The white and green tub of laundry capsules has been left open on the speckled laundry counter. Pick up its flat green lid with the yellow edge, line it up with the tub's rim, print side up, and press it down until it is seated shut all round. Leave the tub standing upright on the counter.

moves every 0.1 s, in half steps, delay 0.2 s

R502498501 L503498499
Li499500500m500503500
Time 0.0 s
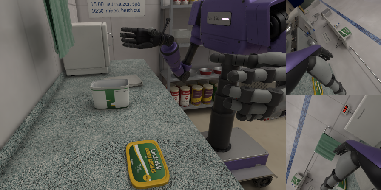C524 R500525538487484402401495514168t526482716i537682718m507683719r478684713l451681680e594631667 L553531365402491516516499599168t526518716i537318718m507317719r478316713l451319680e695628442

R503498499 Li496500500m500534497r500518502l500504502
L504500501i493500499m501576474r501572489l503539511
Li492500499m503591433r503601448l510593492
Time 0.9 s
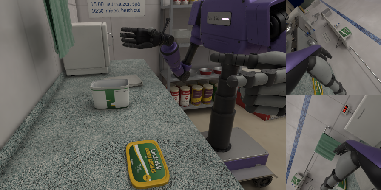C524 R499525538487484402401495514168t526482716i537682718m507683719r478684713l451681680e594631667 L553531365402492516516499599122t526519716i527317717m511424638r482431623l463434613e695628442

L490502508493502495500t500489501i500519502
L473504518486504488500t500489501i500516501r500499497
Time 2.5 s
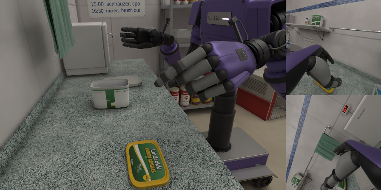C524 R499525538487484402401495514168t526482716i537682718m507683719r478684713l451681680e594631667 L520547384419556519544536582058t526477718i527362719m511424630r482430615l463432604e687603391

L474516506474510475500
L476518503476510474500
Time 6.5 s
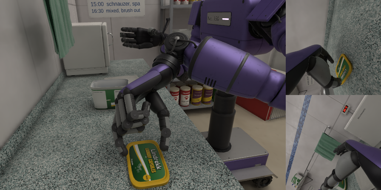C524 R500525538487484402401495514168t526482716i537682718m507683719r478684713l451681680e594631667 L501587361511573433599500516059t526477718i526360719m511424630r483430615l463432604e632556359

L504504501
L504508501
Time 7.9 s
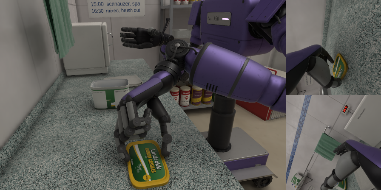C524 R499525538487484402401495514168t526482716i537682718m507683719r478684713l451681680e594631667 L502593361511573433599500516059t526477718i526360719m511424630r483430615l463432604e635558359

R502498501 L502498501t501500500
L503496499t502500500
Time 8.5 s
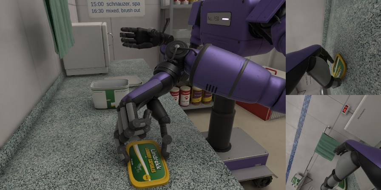C524 R499525538487484402401495514168t526482716i537682718m507683719r478684713l451681680e594631667 L502594362511573433599500516059t526477718i526360719m511424630r483430615l463432604e635558359

L503500499t501495500i500505500
L503502499t500488500i500512499
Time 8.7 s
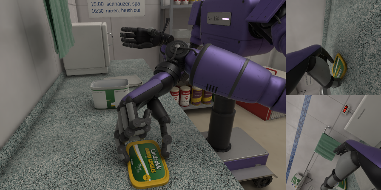C524 R499525538487484402401495514168t526482716i537682718m507683719r478684713l451681680e594631667 L502593362511573433599500516059t526477718i526359720m511424630r483430615l463432604e635558359

Lt500488500i500512499
Lt500489500i500513500
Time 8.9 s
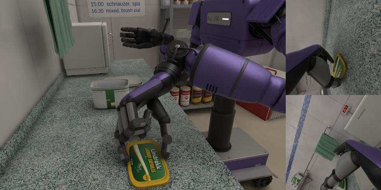C524 R499525538487484402401495514168t526482716i537682718m507683719r478684713l451681680e594631667 L502593362511573433599500516058t526476718i526360720m511424630r483430615l463432604e635558359

Lt501501500i500502500
Lt501497499i501505499m500500498r500500498l500500499
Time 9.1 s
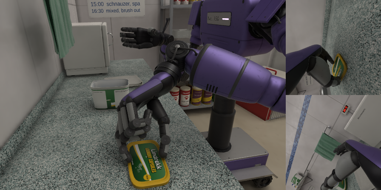C524 R499525538487484402401495514168t526482716i537682718m507683719r478684713l451681680e594631667 L502594362511573433599500516048t525470718i526366719m511424630r483430615l463432604e635558359

L504500498t502493499i502508499m500501494r500500495l501500495
L503494499t502492499i502509499r500500495
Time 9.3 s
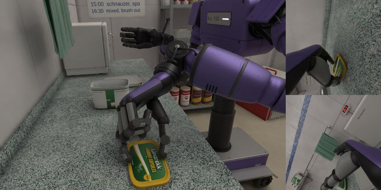C524 R499525538487484402401495514168t526482716i537682718m507683719r478684713l451681680e594631667 L502594362511573433599500516048t525469718i525367720m511424630r483430615l463432604e635558359

L503484499m500500494r500500495l501499496
L501472503m500500494r500499495l501499496
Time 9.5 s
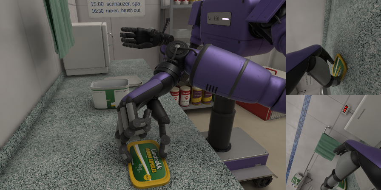C524 R499525538487484402401495514168t526482716i537682718m507683719r478684713l451681680e594631667 L502594361511573433599500516048t525470718i526366720m511424627r483430613l463432602e635558359

L499460509500502500500m500500494r500499495l501499496
L495454521500508500500m500500495r500499495l501499496
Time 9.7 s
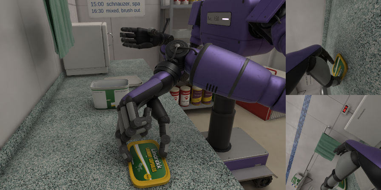C524 R499525538487484402401495514168t526482716i537682718m507683719r478684713l451681680e594631667 L502593361511573433599500516048t526470718i527367720m511425623r483430610l463431599e634558359

L492454529500518500500m500500495r500499495l500499496
L492456533500526500500m500500495r499499495l500499496
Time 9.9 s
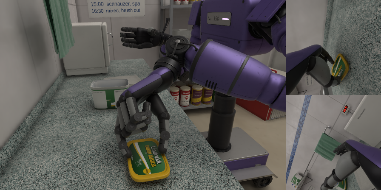C524 R499525538487484402401495514168t526482716i537682718m507683719r478684713l451681680e594631667 L502588362510573433599500515048t526470718i527367720m511425619r483430606l463430596e633557359

L491460538500532500500m500499496r499499496l500499496
L489464541502536501500m500498497r499498497l500499497
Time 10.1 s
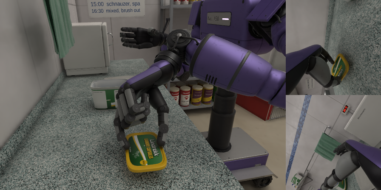C524 R499525538487484402401495514168t526482716i537682718m507683719r478684713l451681680e594631667 L500584365506573432600500509048t526470718i527367720m511424616r483429603l463429593e633555358

L489466541502536501500m500498498l500498498
L489468541503536502500m500498498r500497499
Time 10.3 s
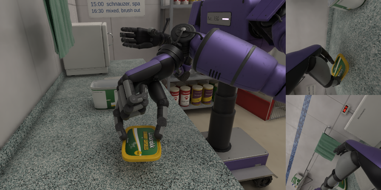C524 R499525538487484402401495514168t526482716i537682718m507683719r478684713l451681680e594631667 L499580369500573431600499500048t526470718i527367720m511424613r483429601l462429591e635553357

L488470543503536502500
L488472543503536502500r499497499
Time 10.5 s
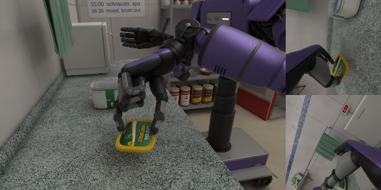C524 R499525538487484402401495514168t526482716i537682718m507683719r478684713l451681680e594631667 L497577373491572432599499486049t526470718i527367720m511423611r483428599l462428590e638550355

L485472543504536501500
L485472543504536501500
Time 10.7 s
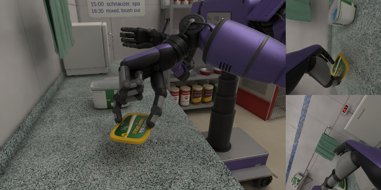C524 R499525538487484402401495514168t526482716i537682718m507683719r478684713l451681680e594631667 L494573379480572434595499470050t526470718i527367720m511421610r483426598l462427589e640547354

L486472541505536503500
L486472541505536503500
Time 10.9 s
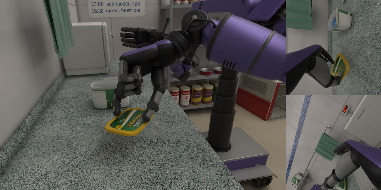C524 R499525538487484402401495514168t526482716i537682718m507683719r478684713l451681680e594631667 L492570384472572437590498457050t526470718i527367720m511421610r482425598l461426589e642544353

L484474540505536503500
L482476541503536502500
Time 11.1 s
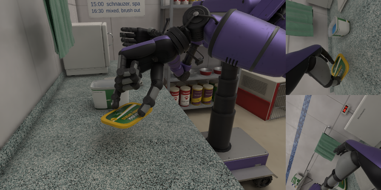C524 R499525538487484402401495514168t526482716i537682718m507683719r478684713l451681680e594631667 L489567390464573442584498445050t526470718i527367720m511421610r482424598l461426589e644542352

L483478542503536502500
L482478544506536502500
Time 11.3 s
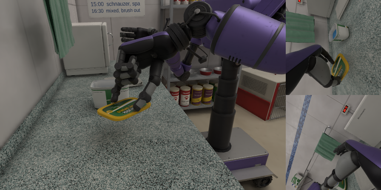C524 R499525538487484402401495514168t526482716i537682718m507683719r478684713l451681680e594631667 L488565393458573446578498437050t526470718i527367720m511421610r482424598l461426589e644540352

L482478544506536502500
L481482542503536502500
